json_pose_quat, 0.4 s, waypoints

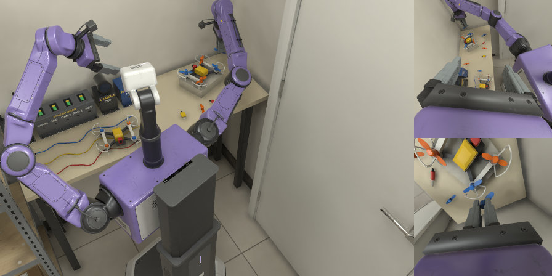R 406 -694 169, 1 -1 -100, 87 -50 1, 13. L 305 -63 512, -6 -78 -63, -86 36 -37, 94. Base. Camera -637 470 1318, 46 -48 -75, -71 -71 2
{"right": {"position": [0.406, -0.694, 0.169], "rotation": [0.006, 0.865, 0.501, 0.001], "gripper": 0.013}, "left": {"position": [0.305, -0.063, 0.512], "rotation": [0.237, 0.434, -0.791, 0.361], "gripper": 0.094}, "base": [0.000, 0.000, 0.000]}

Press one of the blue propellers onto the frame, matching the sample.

{"right": {"position": [0.390, -0.529, 0.153], "rotation": [-0.001, 0.912, 0.410, 0.000], "gripper": 0.000}, "left": {"position": [0.306, -0.062, 0.512], "rotation": [0.237, 0.434, -0.790, 0.362]}}
